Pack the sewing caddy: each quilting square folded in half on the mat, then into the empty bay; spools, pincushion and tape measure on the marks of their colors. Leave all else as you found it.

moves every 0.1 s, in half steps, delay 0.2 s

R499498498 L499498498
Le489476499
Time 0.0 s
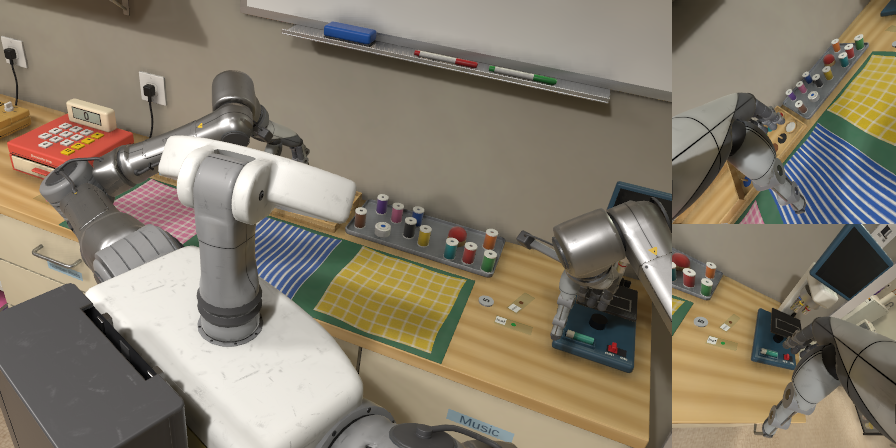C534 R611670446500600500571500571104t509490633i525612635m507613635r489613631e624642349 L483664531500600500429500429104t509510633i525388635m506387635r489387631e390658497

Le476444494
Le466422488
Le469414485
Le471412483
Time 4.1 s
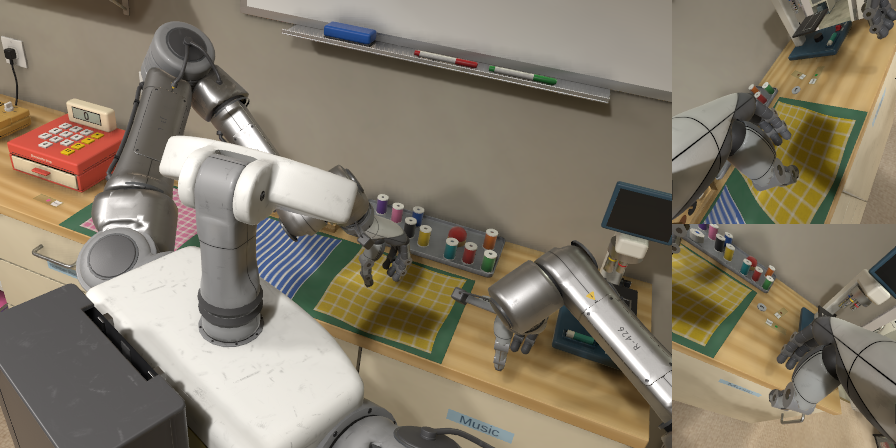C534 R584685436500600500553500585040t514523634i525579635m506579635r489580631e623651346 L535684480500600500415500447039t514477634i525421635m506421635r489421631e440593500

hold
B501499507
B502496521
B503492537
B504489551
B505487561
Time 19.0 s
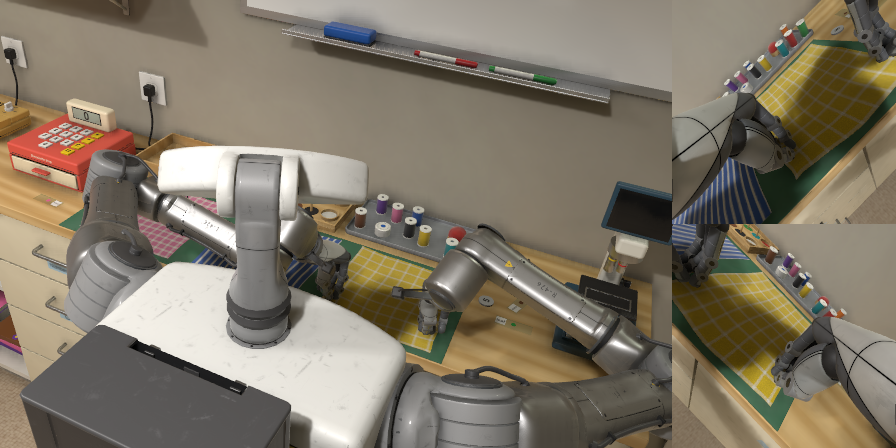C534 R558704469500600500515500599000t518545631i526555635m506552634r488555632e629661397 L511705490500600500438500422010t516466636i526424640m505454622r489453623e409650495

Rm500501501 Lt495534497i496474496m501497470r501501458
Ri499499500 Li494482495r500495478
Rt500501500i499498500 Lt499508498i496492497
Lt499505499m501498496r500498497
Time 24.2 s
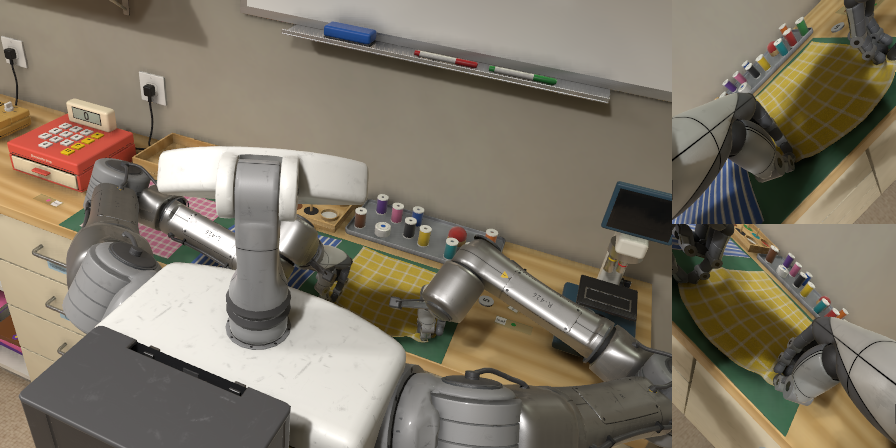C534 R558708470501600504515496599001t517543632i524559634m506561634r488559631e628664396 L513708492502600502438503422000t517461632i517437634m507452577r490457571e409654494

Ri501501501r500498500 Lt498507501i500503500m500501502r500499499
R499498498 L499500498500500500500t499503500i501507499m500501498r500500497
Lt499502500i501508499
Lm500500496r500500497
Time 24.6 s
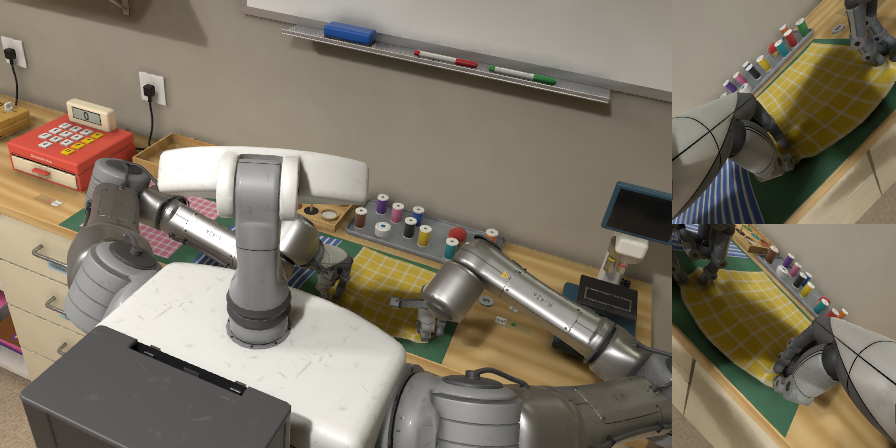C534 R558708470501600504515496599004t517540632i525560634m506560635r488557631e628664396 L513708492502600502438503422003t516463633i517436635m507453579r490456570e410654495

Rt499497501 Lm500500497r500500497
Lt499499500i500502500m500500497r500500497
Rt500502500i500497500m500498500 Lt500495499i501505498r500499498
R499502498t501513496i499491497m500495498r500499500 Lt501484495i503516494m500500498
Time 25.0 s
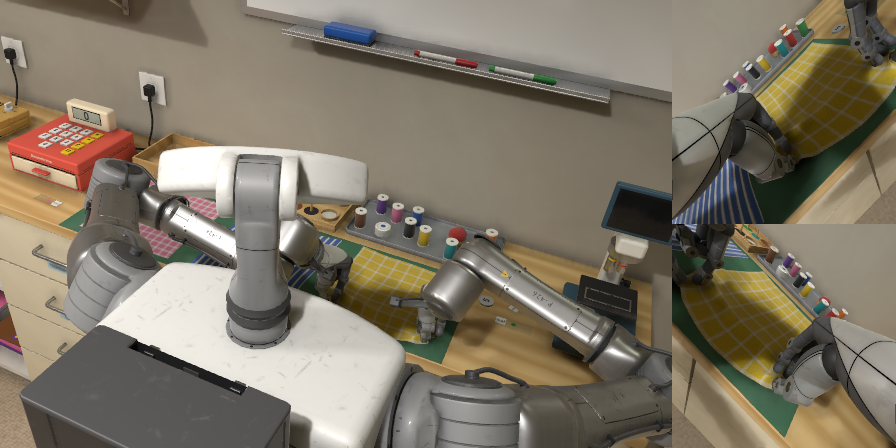C534 R558708470501600503515496599006t517539633i525561635m506560635r488556631e628664396 L513708492502600502438503422000t516463633i518442634m507453574r490457566e410654494

Rt502524490i497485494m500492496 Lt503472488i505525486m500500497r499499498
Rt503529487i497484493m500490496r500498500 L499500498t503473487i505524486m500500497r500499497
Rt503526487 Lt503474487i505524486m500500497
Rt503526488 Lt503474488m500499497r500499498
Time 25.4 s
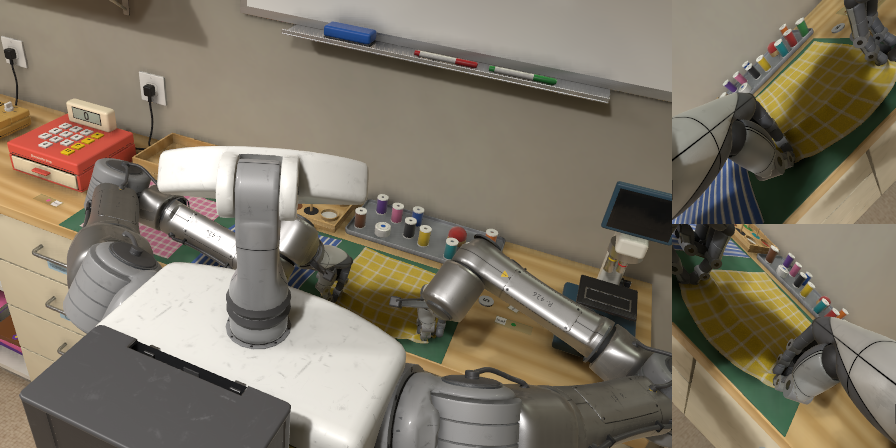C534 R558708470500600503515497599000t518544632i524556634m507557634r488555631e628664396 L513708492502600502438503422000t517458632i519448632m507453571r489455563e410654494

Rt503527487i497483493m499491496r500498500 Lt503473487r500499498
R499502498t503527487r500498500 L500500500t503473487i505525486m500499498
Rt503527487m499490496r500498500 Lt503472487r500499499
Rt503528487i495483492m499490496r500498500 Lt503472487
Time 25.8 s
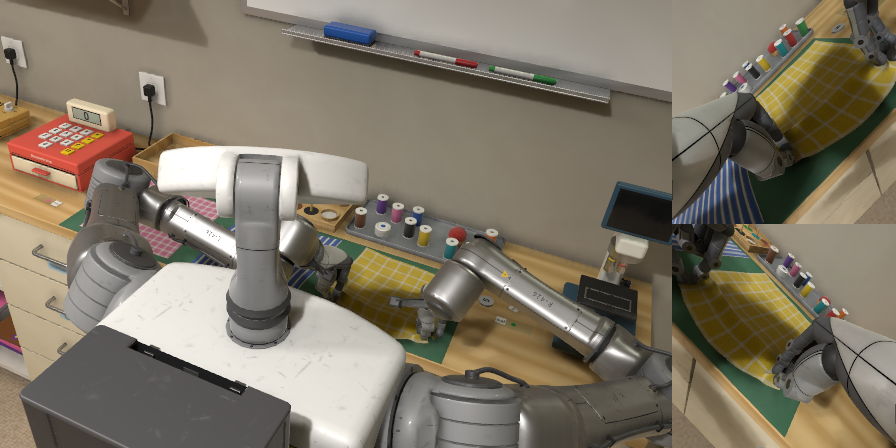C534 R558708470501600504515496599000t518545632i526555634m507556634r488553632e628664396 L513708492502600502438503422000t517458632i519448632m507451568r489454561e410654494

Rt503528487 Lt503472487i505526485
Rt503528486m499489495 Lt503471487
Rt503528486 Lt503471487
Rt503528486 Lt503471486i505527484
Rt503528486m500489495 Lt503471486
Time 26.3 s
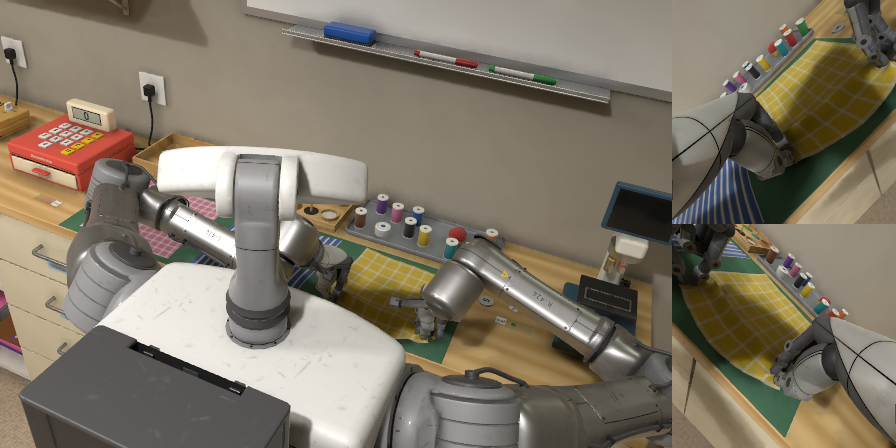C534 R558708470501600504515496599000t518546632i528554634m506556635r488551631e628664396 L513708492502600502438503422000t517457633i519448633m507451568r489454561e410654494

R500500500t503528486 L499498498t503470486
R500494500t503528486i493483492 L500492500t503470486i505528484
R500488500t503528486 L501486502t503470486
R500482500t503528486 L500482500t504470485r500500499
R501480502t503528486i495481491m499489495 L500480500t504469485i506529483
R501486502t503527486i495480491 L500484500t504469485
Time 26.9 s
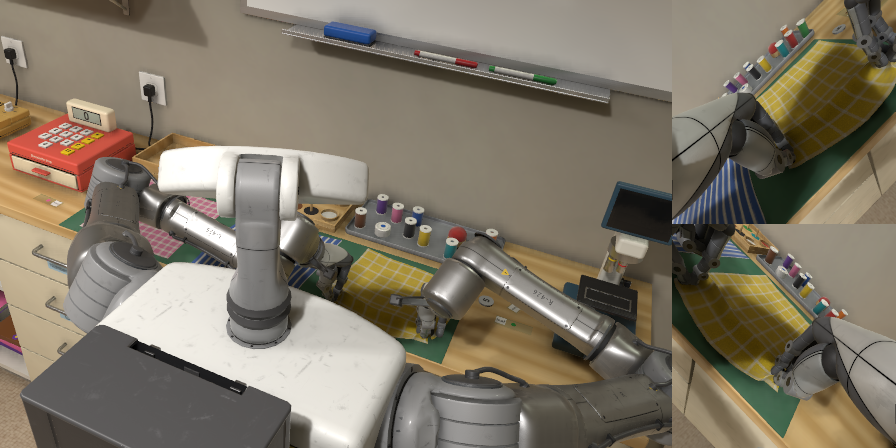C534 R558707470501600503515497599000t518547632i525555635m506554635r488551631e628663397 L513707492502600502438503422000t517458633i519448634m507451568r489454561e410653495

R500494500t503528486 Lt504469485
Rt503528485i495479490 Lt504468485i506529483
Rt503529485m501491495 L499498498t506469485
Rt503529485 Lt505476489i505522488m500499498r499499498
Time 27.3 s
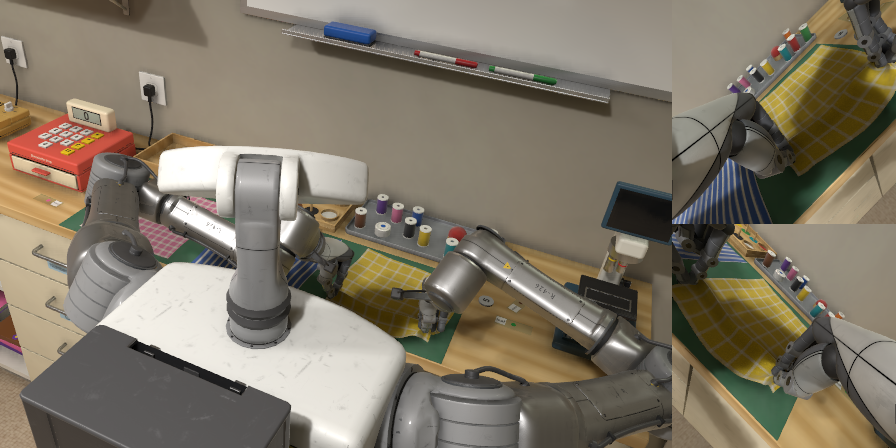C534 R558705471501600503515497599000t518547633i526555636m505552635r488551631e629662397 L513704492502600502438503422000t517458633i519449634m507451568r489454560e410652495

Rt503529485 Lt503485493i503514493m500499497
Rt503529485 Lt502490496i502505498r500499498
Rt503529485m500490495 Lt501496498i501499501m500502502r500500499
Rt503529485 Lt498513502i499477505m499505520r501507509
Rt503529485 Lt494536503i501458503m498484555r500504541
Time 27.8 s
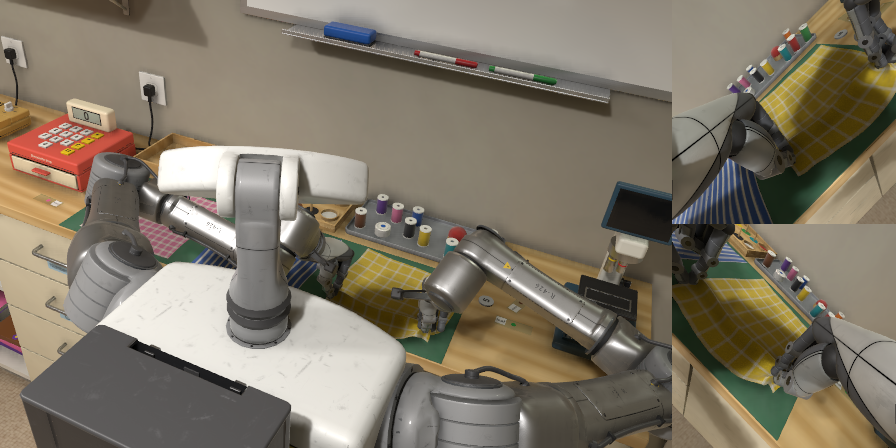C534 R558705471501600503515497599000t518547633i526555636m505552635r488551631e629662397 L513704492502600502438503422000t517459633i519447634m507450565r489453558e410652495

Rt503529485 Lt492546502i504449500m499449565r498466570
Rt503529485 Lt494541497m500434547r499436562
Rt503529485 Li505480497r498436533
Rt503529485 Li503487496r502464505
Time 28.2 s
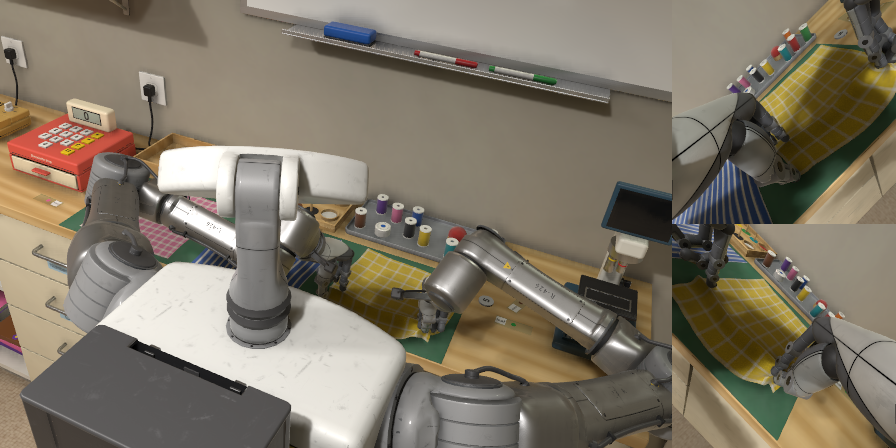C534 R558705471501600503515497599000t518547633i526555636m503551635r488551631e629662397 L513704492502600502438503422065t511496636i521404639m505424629r488445617e410652495

Rt503529485 Li502492497m501492499r501485498
Rt503529485 Lt501496501i501496499m500501500r501498498
Rt503529485 Lt501492501i500501500m500506500r500504499
Rt503529485 L500500500t502489501i500504500m500510500r500509500
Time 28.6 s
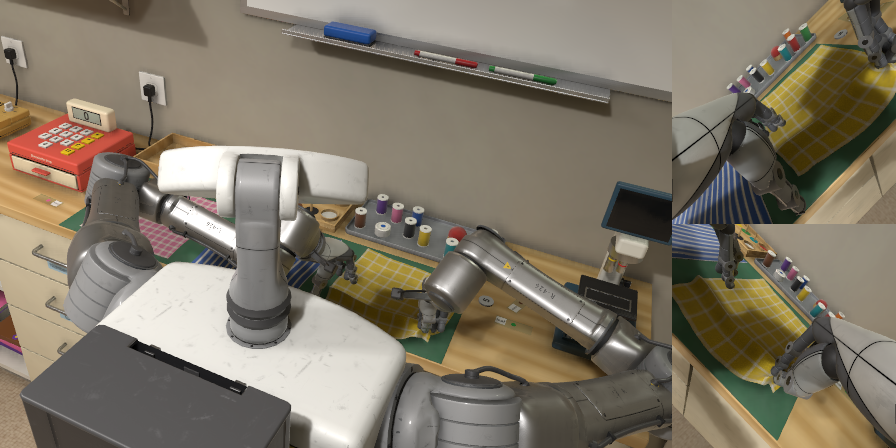C534 R558705471501600503515497599000t518547633i526555636m503551635r488551631e629662397 L513704492502600502438503422104t509511632i525391636m506389635r489392632e410652495

Rt503529485 L502500499t502488501i500509500m500511500r500510500
Rt503529485 L502500499t502488500i500510499m500511500r500511500
Rt503529485 L502500499t502488500i500509499m500511500r500511500
Rt503529485 L502500499t502489500i500509500m500511500r500511500
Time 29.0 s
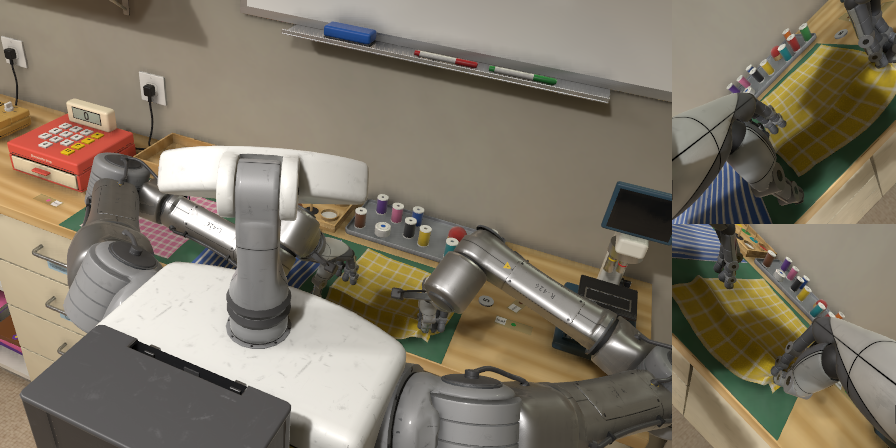C534 R558705471501600503515497599000t518547633i526555636m503551635r488551631e629662397 L513704493502600502438503422083t511498634i525398636m506400635r489402631e410652495

Rt503529485 L502500499498500501500t502489500i500510500m500511500r500511500
Rt503529485 Lt502490500i500511500m500510500r500505500
Rt503529485 L502500499t500497500i500511500m500505500r500505500
Rt503529485 Lt500498500i500505500m500504500
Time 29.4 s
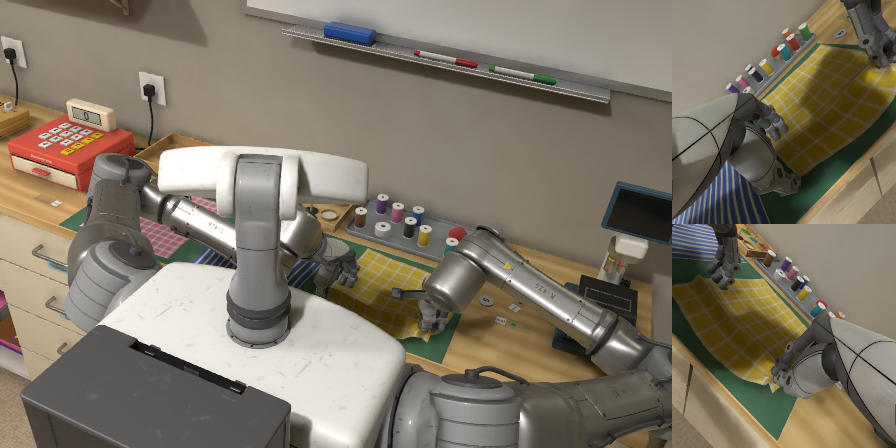C534 R558705471501600503515497599000t518547633i526555636m503551635r488551631e629662397 L514705493502600501438502422053t513483634i525412635m506416636r489416631e410652495

Rt503529485 L500500500t500502500i500501500m500501500r500502500
Rt503529485 L500500500t500495500i500502500m500503500
Rt503529485 L502500499t500500501i500501500m500501500
Rt503529485 L502500499501500502500t500499500
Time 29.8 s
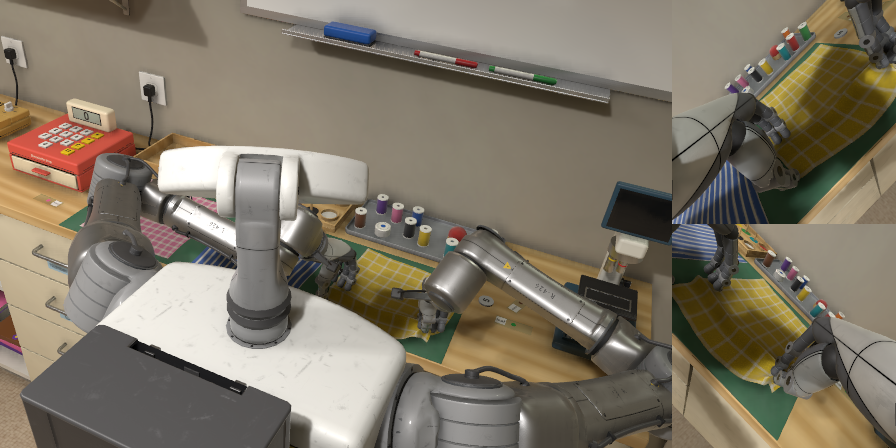C534 R558705471501600503515497599000t518547633i526555636m503551635r488551631e629662397 L514705493502600501438502422048t513482634i525417635m506419636r489419631e411652495

Rt503529485 L502500499t500499500i500501500m500499500
Rt503529485 L502498499t500499500
Rt503529485 L502498499t500499500
Rt503529485 L502500499
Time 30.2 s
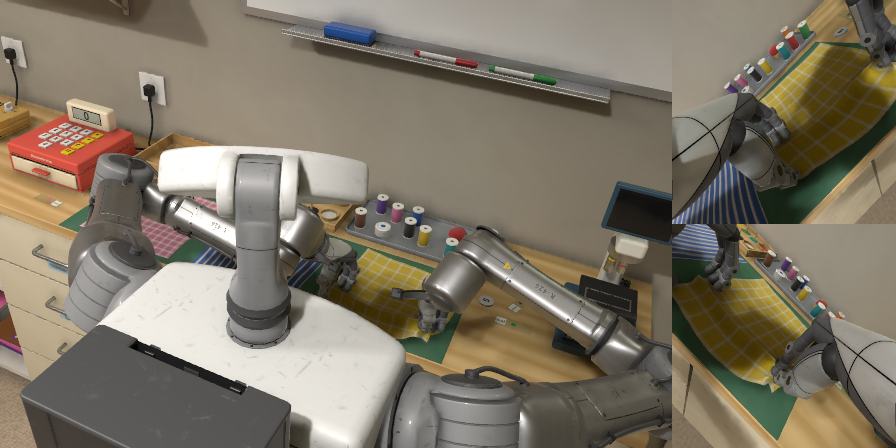C534 R558705471501600503515497599000t518547633i526555636m503551635r488551631e629662397 L515705493501600502438502422044t514479634i525419635m506419636r489419631e412652496

Rt503529485 L500500500
Rt503529485
Rt503529485 L500498500498498501500
Rt503529485 L499498498
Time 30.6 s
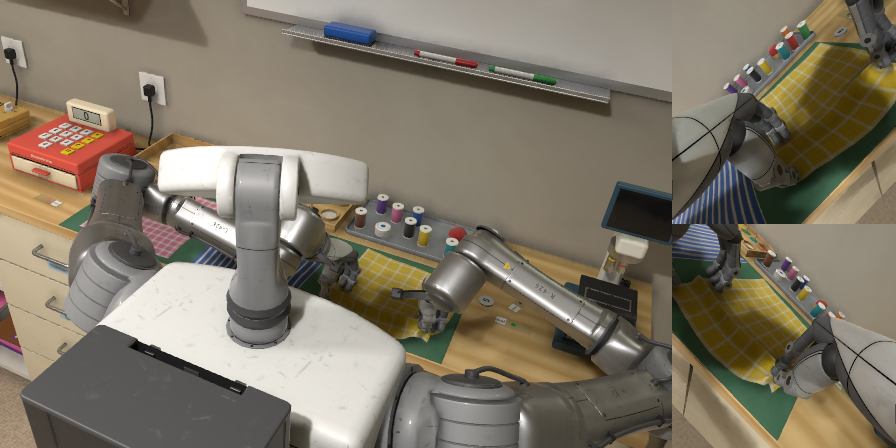C534 R558705471501600503515497599000t518547633i526555636m503551635r488551631e629662397 L515706494501600502438502422044t514479634i525419635m506419636r489419631e412652496

Rt503529485 L499498498500500500500
Rt503529485
Rt503529485 L499500498
Rt503529485 L499504498
Rt503529485 L499508498
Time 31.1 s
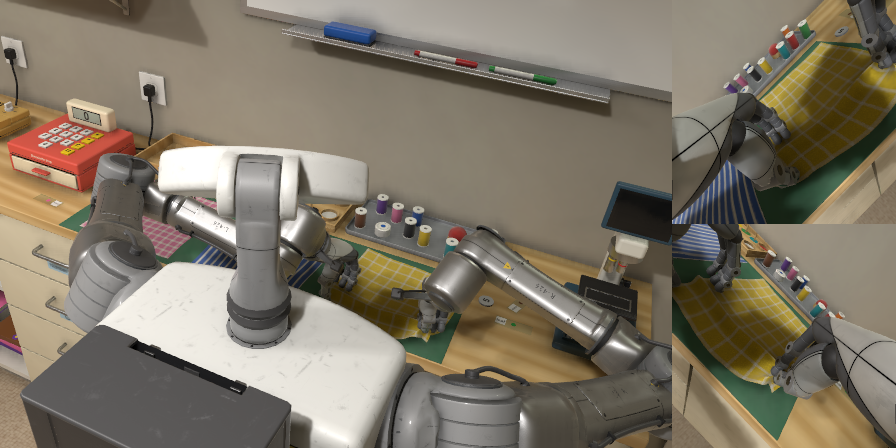C534 R558705471501600503515497599000t518547633i526555636m503551635r488551631e629662397 L515706494501600501438501422044t514479634i525419635m506419636r489419631e412652496

Rt503529485 L499512498
Rt503529485 L498510499
Rt503529485 L498508499
Rt503529485
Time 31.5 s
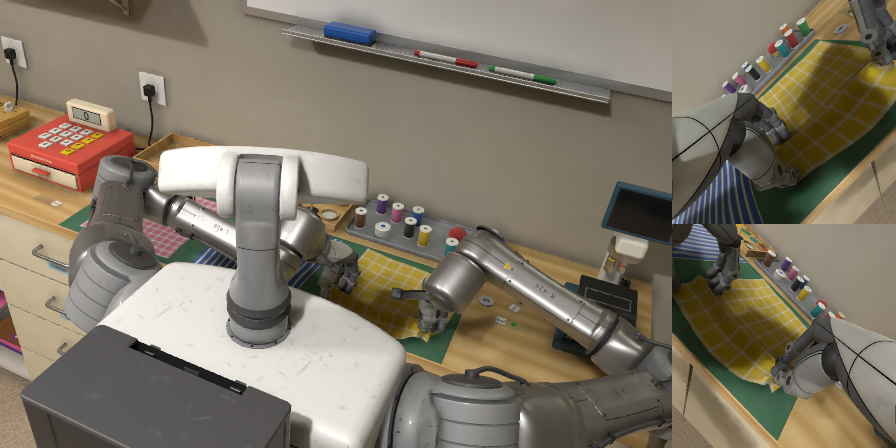C534 R558705471501600503515497599000t518547633i526555636m503551635r488551631e629662397 L515708494501600501438501422044t514479634i525419635m506419636r489419631e412654495

Rt503529485
Rt503529485
Rt503529485
Rt503529485 Lt500499500i500501500m500502500r500501500
Rt503529485 Lt501495500i500505500m500505500r500505500
Rt503529485
Rt503529485 Li500505500m500505500r500505500
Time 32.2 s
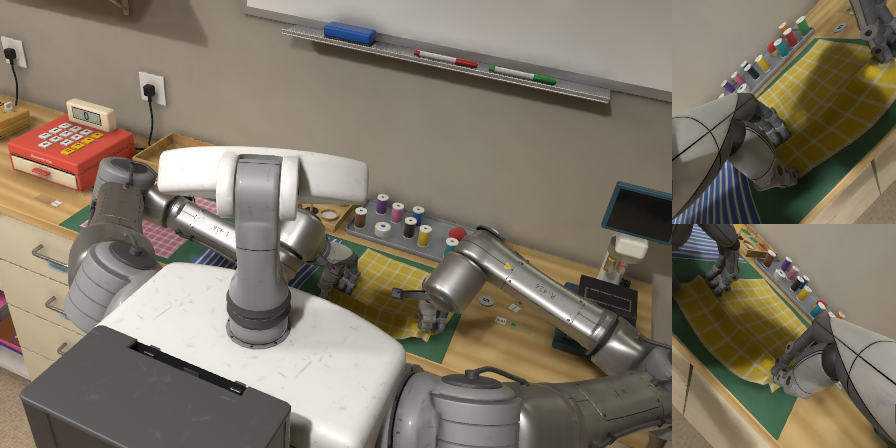C534 R558705471501600503515497599000t518547633i526555636m503551635r488551631e629662397 L515708494501600501438501422043t514479634i525420635m506419635r489419631e412654495

Rt503529485 Lt501495500i500505500m500505500r500505500
Rt503529485 Lt501494500i500505500m500505500r500505500
Rt503529485 Li500506500m500505500r500505500
Rt503529485 Lt501493500i500506500m500505500r500505500
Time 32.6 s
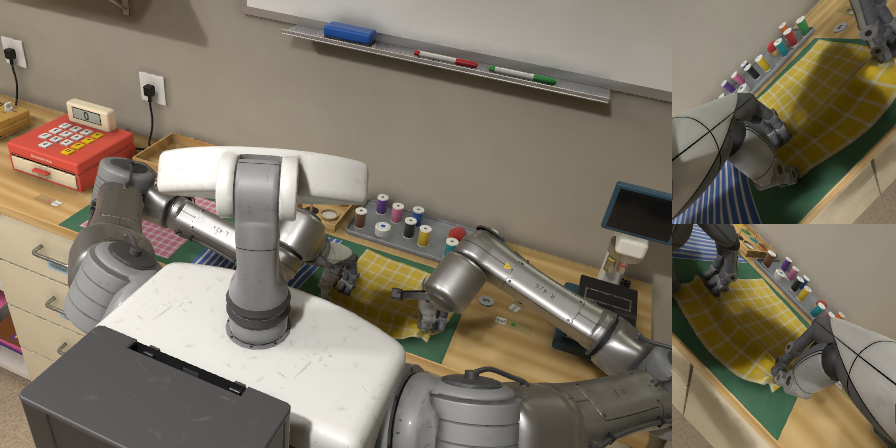C534 R558705471501600503515497599000t518547633i526555636m503551635r488551631e629662397 L515708494501600501438501422037t514478635i525424636m506425636r489426631e412654495

Rt503529485 Lt501492500i500506500m500505500r500505500
Rt503529485 Lt501491500i500506500m500505500r500505500
Rt503529485 Lt502490499i500506500m500505500r500505500
Rt503529485 Lt502489499i500507500m500505500r500505500
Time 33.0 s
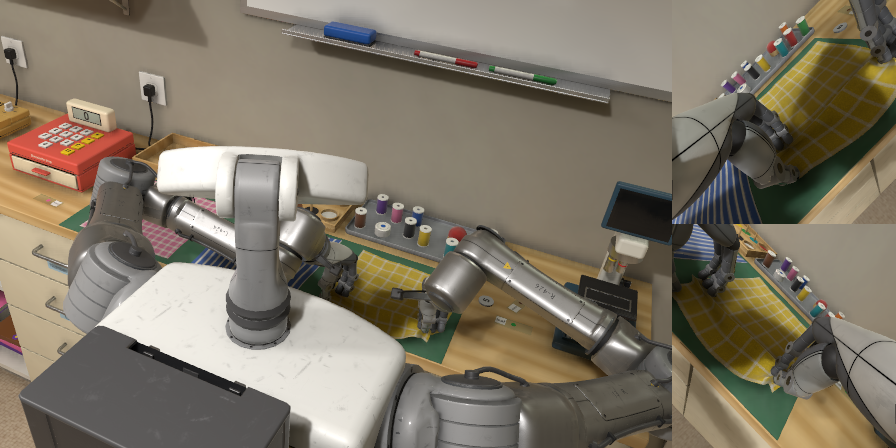C534 R558705471501600503515496599000t518547633i526555636m503551635r488551631e629662397 L515708493500600500438501422028t514477635i525432636m506433636r489433631e412654495

Rt503529485 Lt502488499i500507500m500505500r500505500
Rt503529485 Lt502488499i500507500m500505500r500505500
Rt503529485 Lt502487499i500508499m500506500r500505500
Rt503529485 Lt503486499i500508499m500506500r500505500
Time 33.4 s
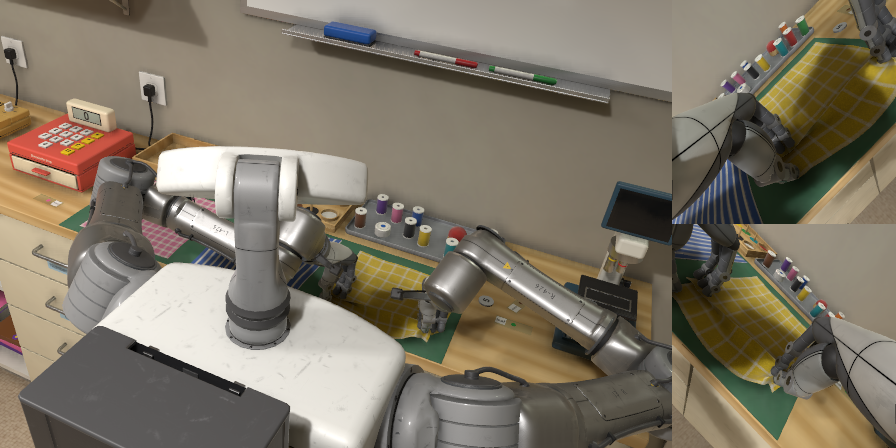C534 R558705471501600503515496599000t518547633i526555636m503551635r488551631e629662397 L515708493500600500438500422022t514476636i525438636m506438636r489438631e412653495

Rt503529485 Lt503485498i500508498m500506499r500505500
Rt503529485 Lt503484498m500506499r500505500
Rt503529485 Lt502487498i499501500m500501500r500505500
Rt503529485 Lt503477494i498505498m500502498
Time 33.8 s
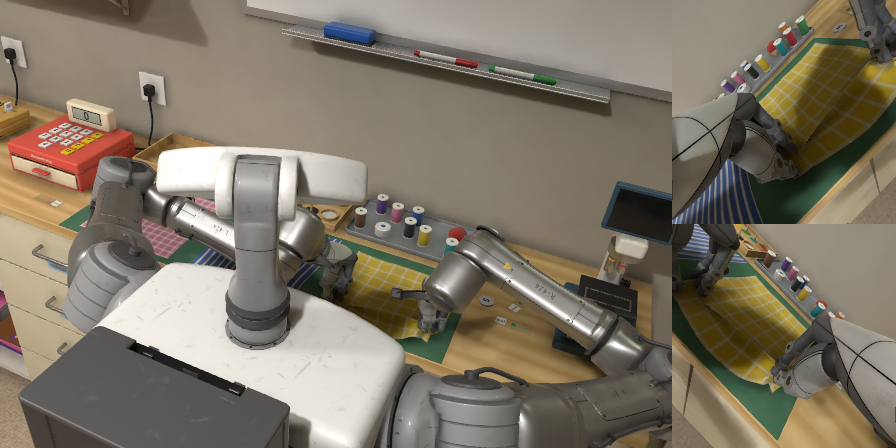C534 R558705470501600503515496599000t518547633i526555636m503551635r488551631e629662397 L515708493500600500438500422010t515472636i525448635m506445635r489445631e412653495

Rt503529485 Lt505464487i496512494m500506496
Rt503529485 Lt506456481i495518491m499509495
Rt503529485 Lt504467484
Rt503529485 Lt504469484
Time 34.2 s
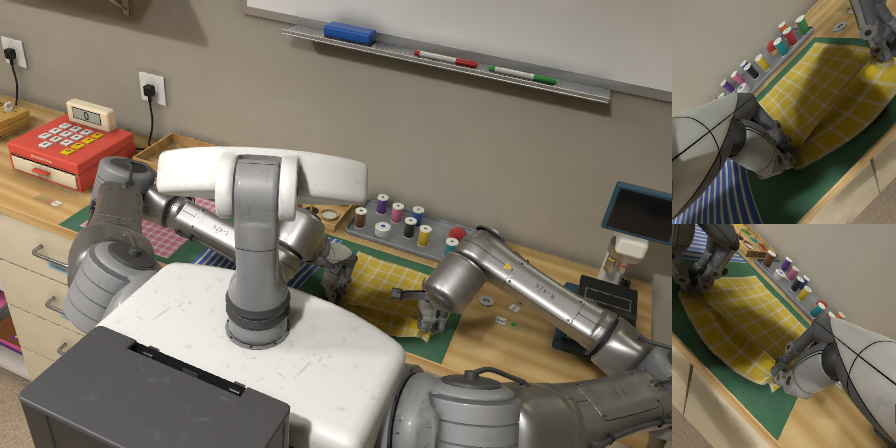C534 R558705471501600503515497599000t518547633i526555636m503551635r488551631e629662397 L515708494500600500438500422000t517458633i524450634m506449633r489449631e412654495

Rt503529485 Lt503470485
Rt503529485 Lt503470485
Rt503529485 Lt503470485
Rt503529485 L500504500t503470485m501504498
Rt503529485 Lt503470485
Rt503529485 L499504498t503470485m500505498
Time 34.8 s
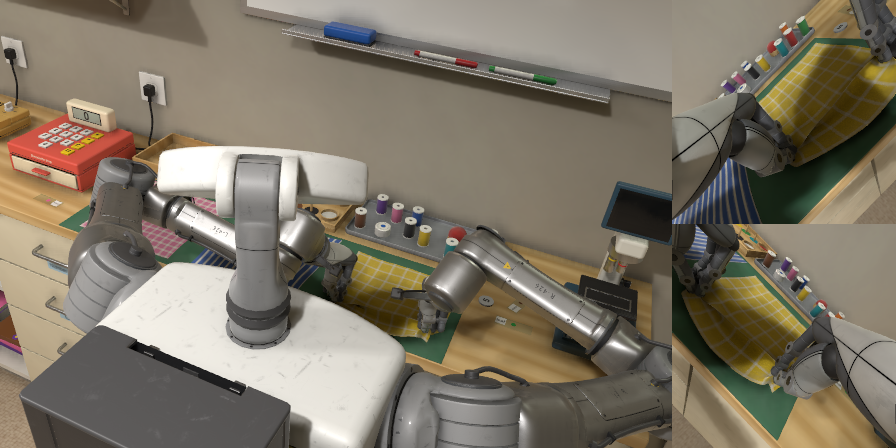C534 R558705471501600503515497599000t518547633i526555636m503551635r488551631e629662397 L515708494501600501438501422000t518455633i525449635m505452632r489449631e412654495

Rt503529485 Lt504469485i494519491
Rt503529485 Lt504469485
Rt503529485 Lt504469484
Rt503529485 Lt504469484m500505497
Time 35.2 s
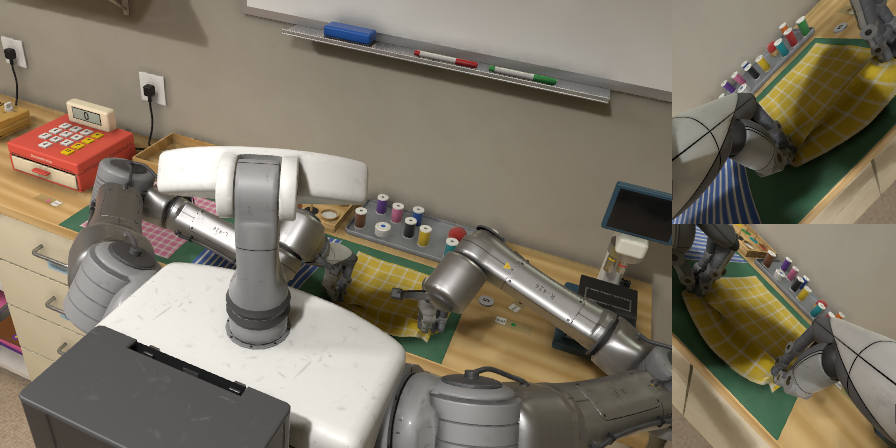C534 R558705471501600503515497599000t518547633i526555636m503551635r488551631e629662397 L515708494501600501438501422000t518455633i525449635m506453632r489449631e412654495

Rt503529485 Lt504469484
Rt503529485 L499504498t504469484
Rt503529485 Lt504469484m499505498
Rt503529485 L499506498t504469484
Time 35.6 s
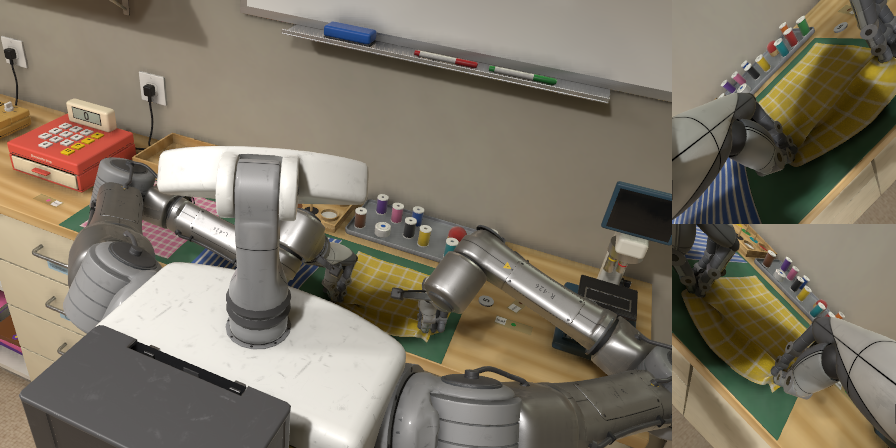C534 R558705471501600503515497599000t518547633i526555636m503551635r488551631e629662397 L515708494501600501438501422000t518455633i526449635m507453632r489449631e412654495

Rt503529485 Lt504468484
Rt503529485 Lt504468484
Rt503529485 Lt504468484
Rt503529485 Lt504468484
Rt503529485 Lt504468484m499505497
Rt503529485 Lt504468484
R500496500t503529485 L499502498t504468484
R501494502t503529485 L499496498t504469484
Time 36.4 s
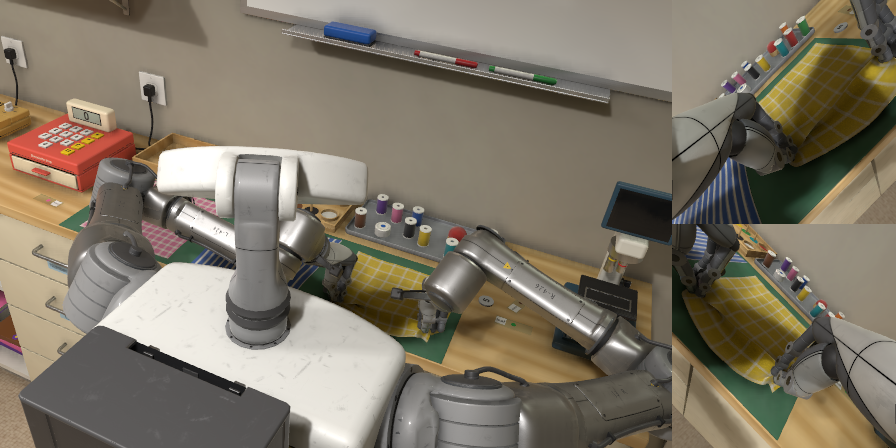C534 R558705471501600503515497599000t518547633i526555636m503551635r488551631e629662397 L515708494501600501438501422000t518455633i526449635m506454632r489449631e412654495

R503490505498500501500t503529485 L502488499t504469484
R504486507t503529485 L502478501t504469484
R504482509t503529485 L501472502502500499500t504469484
R505480511t503529485 L501470504t504469484
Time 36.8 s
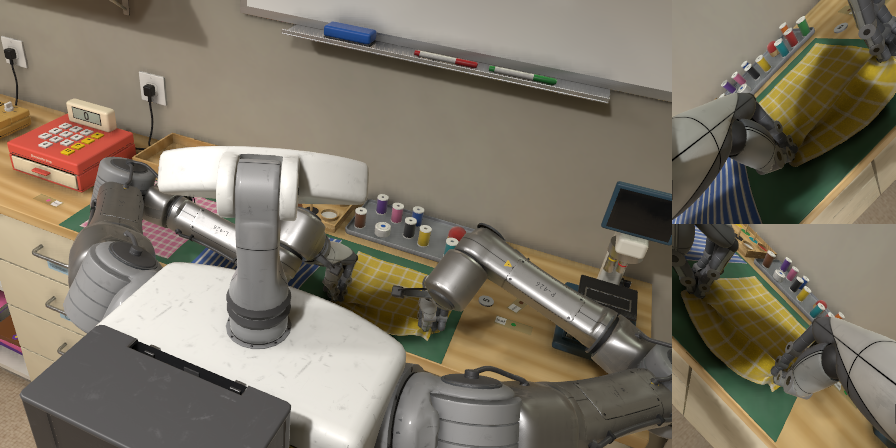C534 R559703472500600502515498599000t518547633i526555636m503551635r488551631e629660398 L515707494501600501438501422000t518454633i526448635m505454632r489449631e412653496

R508480514498500501500t503529485 L503472505t504470484
R508480516t503529485 L506474509t504470484e503478505
R509480518t503529485 L507476511t504470484e505478505
R509482520t503529485 L508478514t500491497i497504498m501495502r500496500e507480504
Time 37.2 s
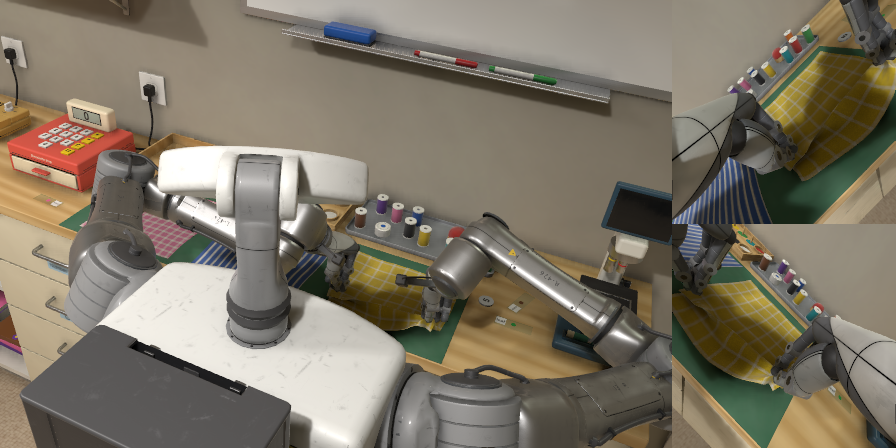C534 R560700475500600501515499599000t518547633i526555636m503551635r488551631e629658400 L516701495501600501438502422000t518453633i526448635m505454632r489449631e413649496

R509484520t503529485 L508482516t500491497
R509484520t503529485 L508484516t501491497m501495501
R511484520t503529485 L508486516t502481492i497512494m500500499
R508486516502502499500t503529485 L508488516t503486494i498511496m500499500
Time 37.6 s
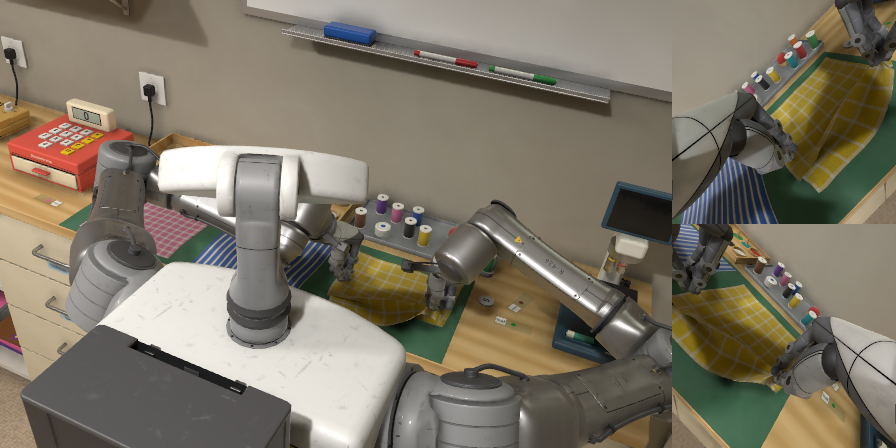C534 R563696480500600501515499599000t518547633i526555636m503551635r488551631e628655401 L518697499501600501438501422000t518453633i525445636m506451633r489445631e414645497

R507490513t503529485 L507492513t501494497i498506497m500498501
R504494509t503529485 L506494509t500503500i499502499m500495502
R503496503t503529485
R500498500t503529485 L500498500i500502499
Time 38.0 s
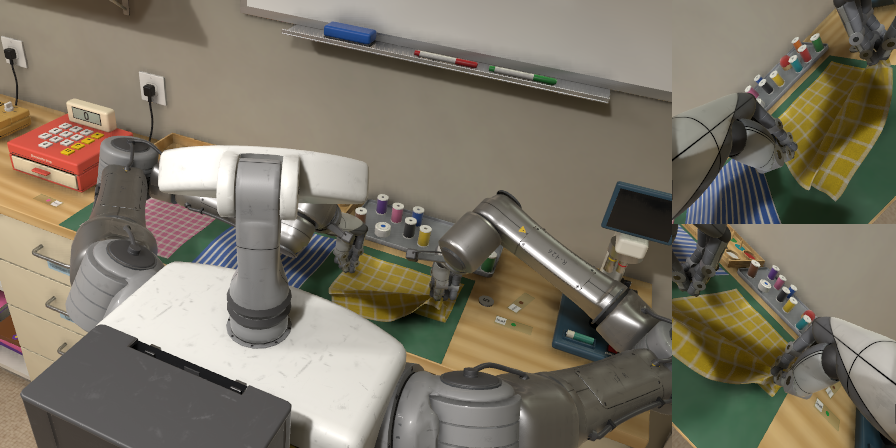C534 R564694483500600502515498599000t518547633i526555636m503551635r488551631e628654402 L520695502501600501438501422000t518453633i526445636m506450633r489445631e415644497

Rt503529485
Rt503529485 Li499501500
Rt503529485
Rt503529485 L499498496500504500500t499505500i501495501m500494501r500494501
